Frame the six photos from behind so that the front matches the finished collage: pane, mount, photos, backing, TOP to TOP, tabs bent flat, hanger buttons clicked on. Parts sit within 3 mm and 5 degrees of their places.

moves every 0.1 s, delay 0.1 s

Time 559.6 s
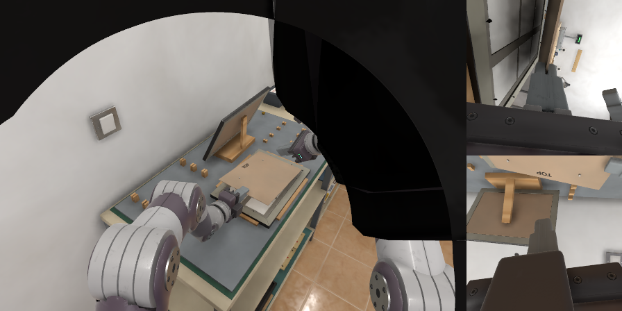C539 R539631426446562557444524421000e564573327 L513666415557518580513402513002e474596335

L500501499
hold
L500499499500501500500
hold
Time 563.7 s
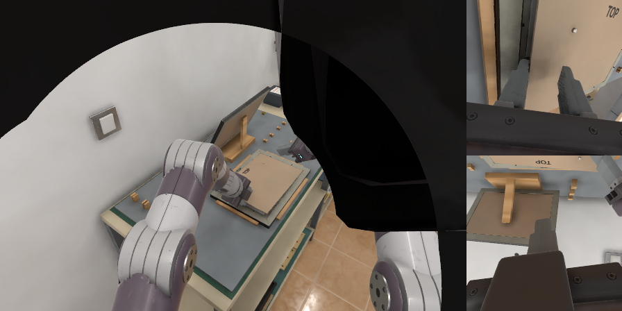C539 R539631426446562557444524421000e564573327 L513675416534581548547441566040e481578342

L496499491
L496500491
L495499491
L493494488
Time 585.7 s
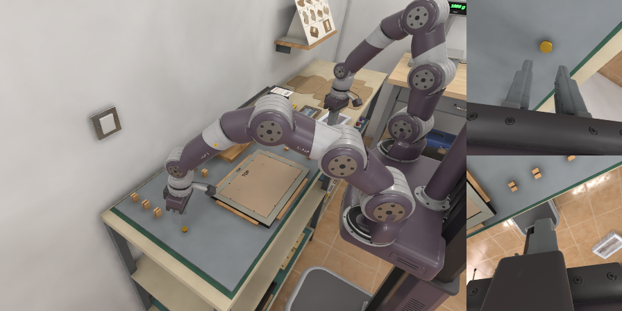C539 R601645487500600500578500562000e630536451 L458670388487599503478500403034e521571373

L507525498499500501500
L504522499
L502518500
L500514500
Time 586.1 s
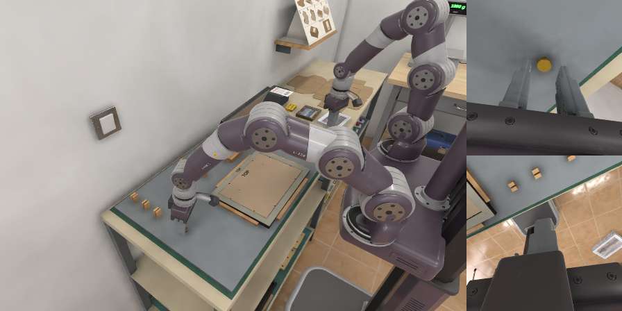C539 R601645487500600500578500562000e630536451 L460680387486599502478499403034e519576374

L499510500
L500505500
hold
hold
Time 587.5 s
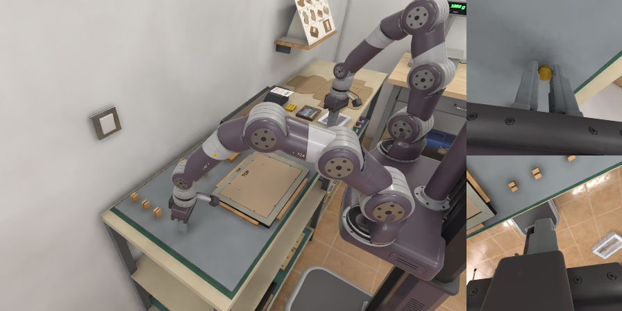C539 R601645487500600500578500562000e630536451 L460678389486599503476499403018e519575374

L534482532500512499500
L538489536500513499500
L539494538501512499500
L539498538501511499500
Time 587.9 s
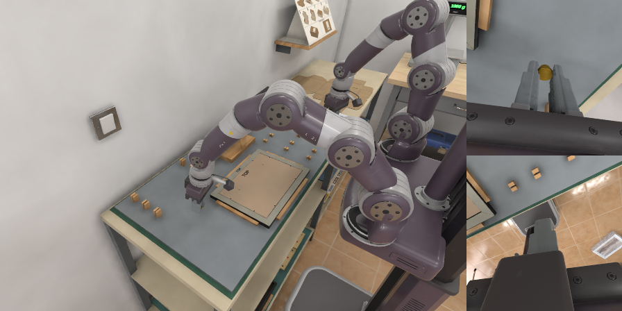C539 R601645487500600500578500562000e630536451 L473670401487599505460499408018e528565380

L540501537500510500500
L540503537500510500500
L539504537501510499500
L537505535501510499500
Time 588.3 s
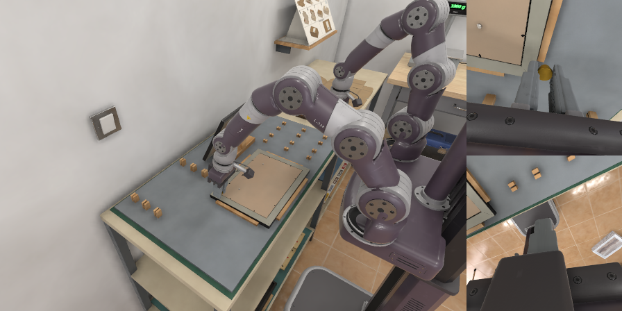C539 R601645487500600500578500562000e630536451 L490670418487599507446499416018e537561389

Re500501500 L534507532501510499500e511500522
Re499498502 L524507523500508499500e504501513
L514506513500506500500
L507503505
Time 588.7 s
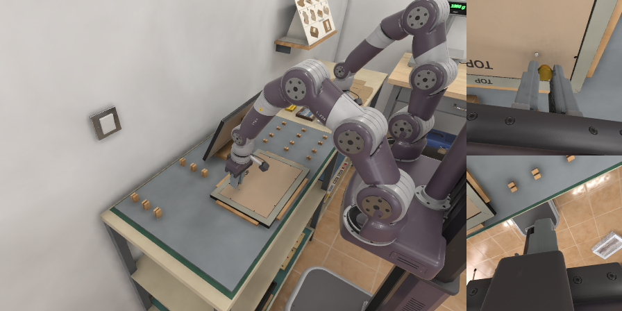C539 R601645488500600500578500562000e629536451 L504673431489599508435499424018e542561398

hold
hold
hold
hold
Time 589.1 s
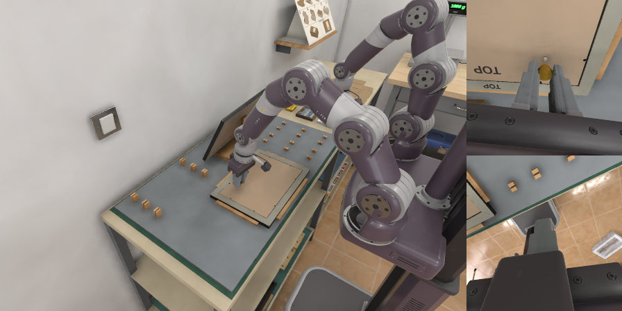C539 R601645487500600500578500562000e629536451 L505674432489599509433499426018e543562399

hold
hold
L500499499
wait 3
L501504499
L502508498
L503509498
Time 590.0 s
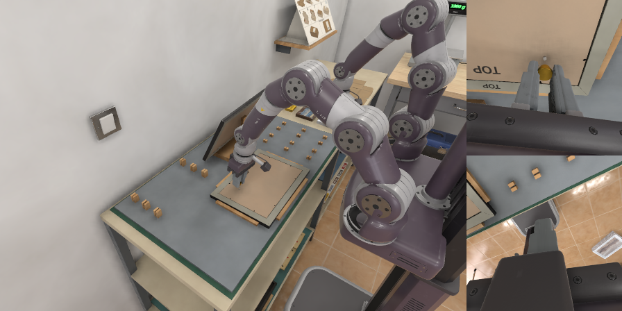C539 R601645487500600500578500562000e629536451 L505674432489599509433499426018e542562399

L503509498
L501506499
L499503500
L499502501
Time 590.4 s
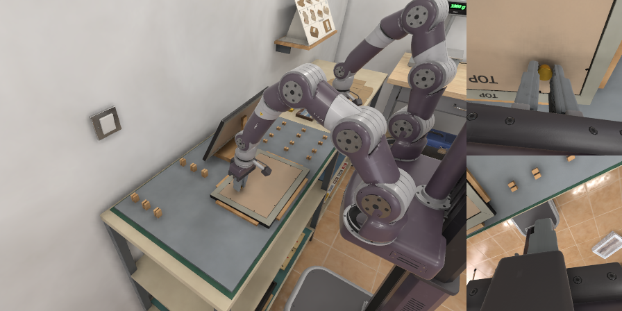C539 R601645487500600500578500562000e629536451 L506678432489599509433499426018e541565400

L499502500
L500502499
L501502499
hold
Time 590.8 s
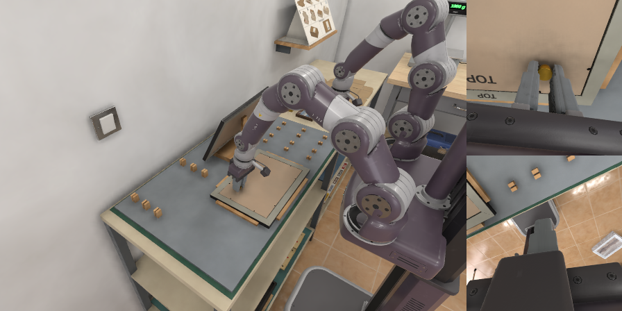C539 R601645487500600500578500562000e629536451 L505679432489599509433499426018e541565400

hold
hold
hold
L500500499500500500510
hold
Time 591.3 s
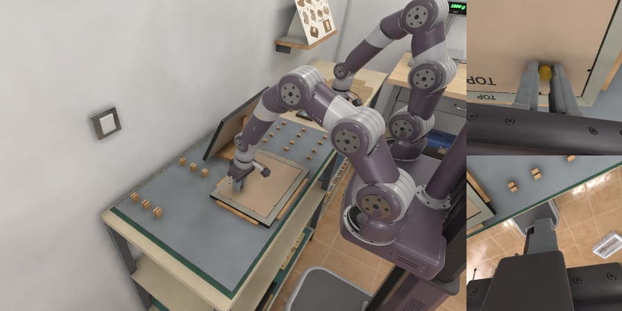C539 R601645487500600500578500562000e629536451 L505680432489599509433499426018e540566400

hold
hold
L501497499
L501493499500500499500
L501491500498500497500
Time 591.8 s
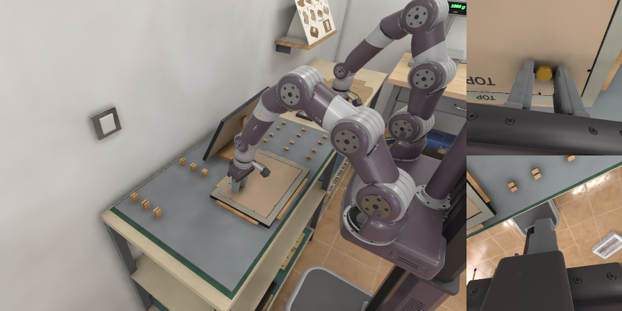C539 R601645487500600500578500562000e629536451 L505680432489599509433499426028e540566400

L501492500495500494500
L501495499494500493500
L500496500495500494500
L501497499497500496500
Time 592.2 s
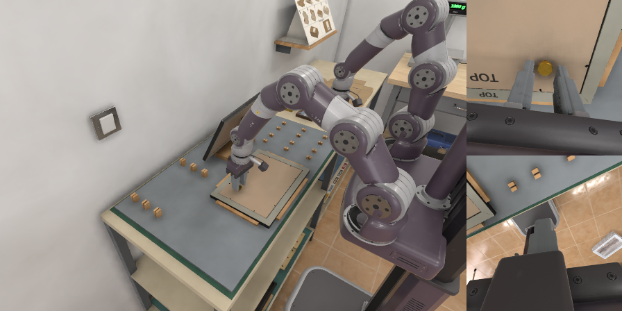C539 R601645487500600500578500562000e629536451 L505677432497600503433500426028e540566401

hold
L501499499
hold
hold
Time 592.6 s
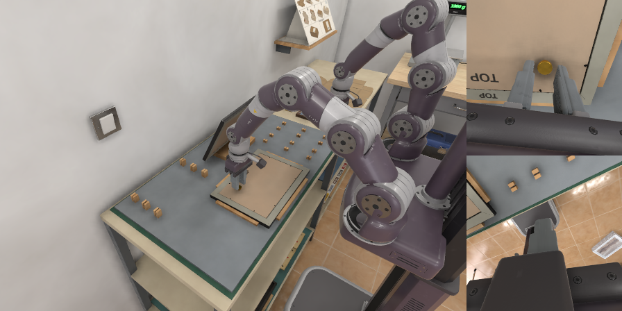C539 R601645487500600500578500562000e629536451 L505676432500600500433500426028e539567401

L500499499500500500472
hold
hold
hold
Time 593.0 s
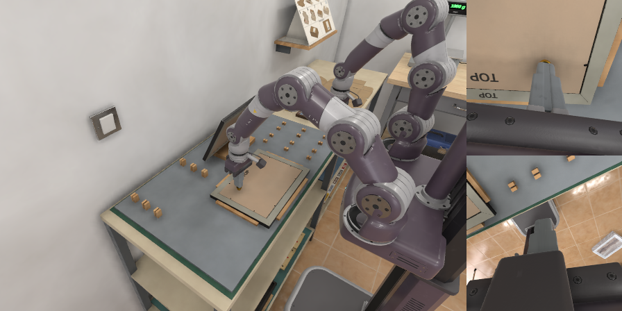C539 R601645487500600500578500562000e629536451 L505676432500600500433500426000e539567401

L501501500
L501503500
L501504499
L500505499
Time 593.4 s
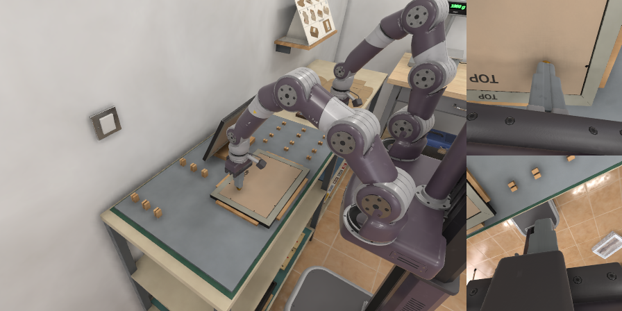C539 R601645487500600500578500562000e629536451 L505678432500600500433500426000e539568402

L500506499
L501508499
L501510499
L501512499
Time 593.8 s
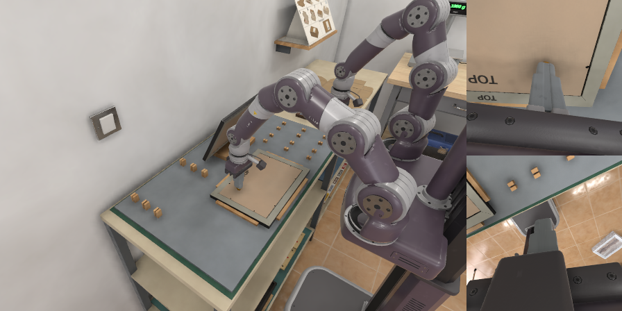C539 R602645487500600500578500562000e629536451 L505678433500600500433500426000e538568402

L501513499
L500512499
hold
hold
R500500502 L500505499
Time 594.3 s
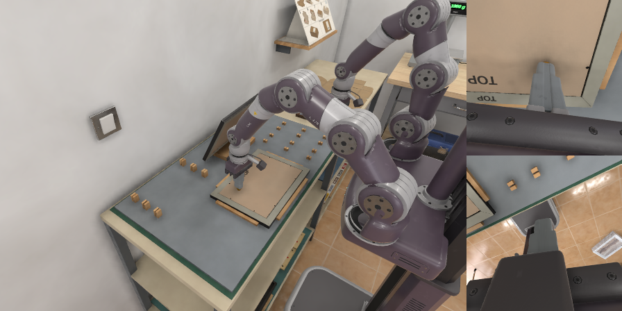C539 R602645487500600500578500562000e629536451 L505678432500600500433500426000e538569402

R502500505501501500500 L501497499
R507502509501503501500 L501486497500499500500
R513504512501504501500 L503475492500497500500
R518507516502506501500 L509470480500494500500
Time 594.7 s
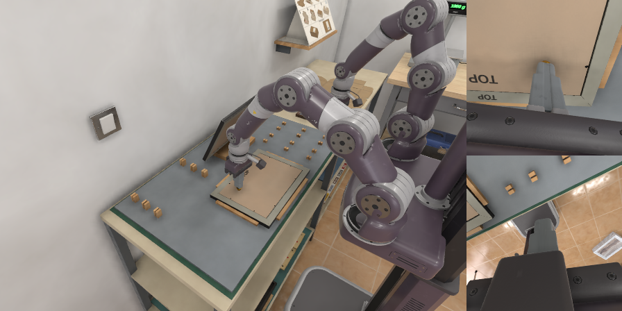C539 R603646490500600500580500561000e630536452 L505676432500600500433500425000e539566401

R521510520503508501500 L514470468500492500500
R522512522503510501500 L517471460500491500500
R521513523504511501500 L518473456500490500500
R521514524504511501500 L518474454499491499500
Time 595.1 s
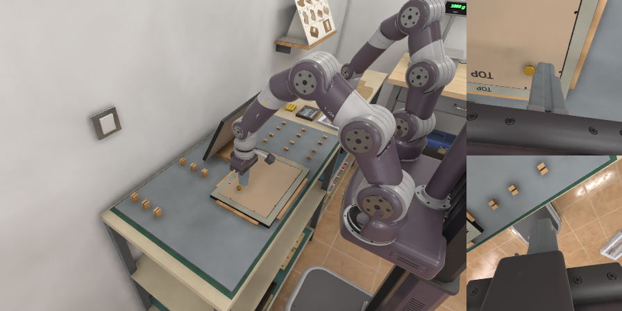C539 R611650498498600503586500551000e631538458 L510663420499600501442500419000e546554391

R522514523504511501500 L518475453499492499500
R521513521504512501500 L519476453499492500500
R518512519504512501500 L520477453499492500500
R514510514504510501500 L519479454499492499500
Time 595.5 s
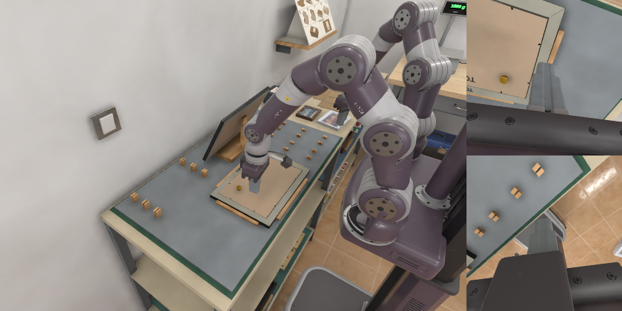C539 R620656509497600509593500536000e633541466 L518653400499600501453500412000e556542377

R510507510503507501500 L516482458499492499500
R505504505502505500500 L512489469499494499500
R502502502502503500500 L508495481499495499500
L503498491
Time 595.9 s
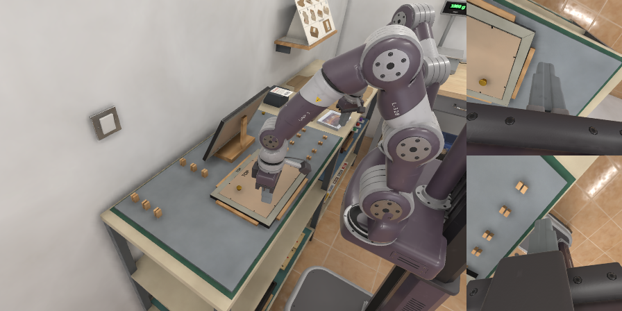C539 R625660513497599513597500524000e634544471 L525645383500600501464501407000e568536365

hold
L500500499499500500500
hold
hold
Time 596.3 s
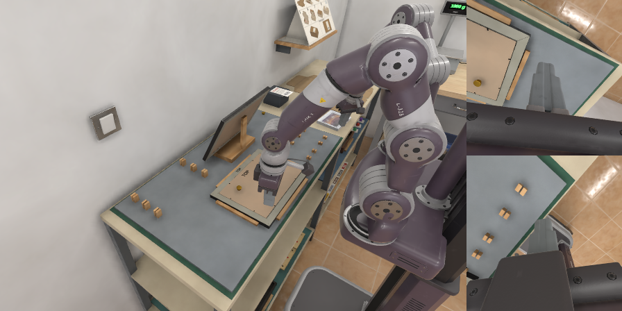C539 R624660514497599514597500523000e634544471 L525645382500600500465500406000e568536365

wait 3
R500499499
hold
hold
B500500501
B497497507
B493492519
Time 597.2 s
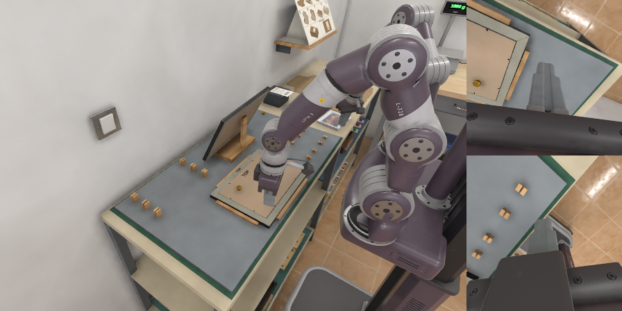C539 R624660514497599514597500524000e634544471 L525645381500600500465500406000e568536365

R502500499 B489486534
B485481547
B481477557
B479473565
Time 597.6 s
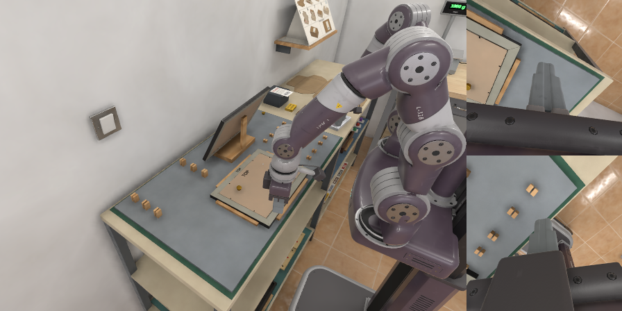C539 R619660514495599513595500533000e633544473 L533645374500600500474500403000e577536362

B477471570
B476470573
B477470573
B478471570
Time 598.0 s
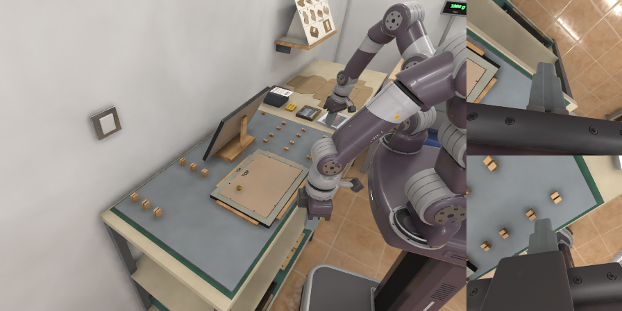C539 R608660515493599512586500551000e630544477 L553645360500600500495500400000e599536357

B480473563
B482477555
B485482544
B489488532
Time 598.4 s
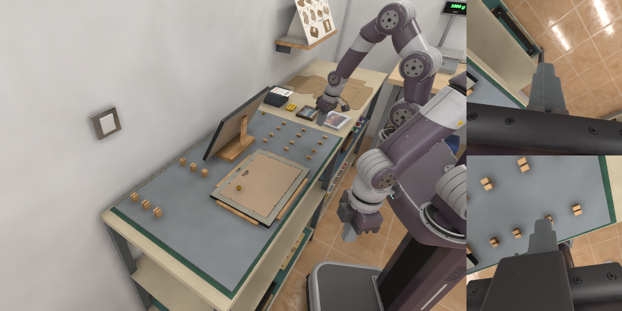C539 R598660514490599510574500567000e626544481 L574645351500600500514500401000e619536357

B494493518
B498497508
B497495511
B494489524
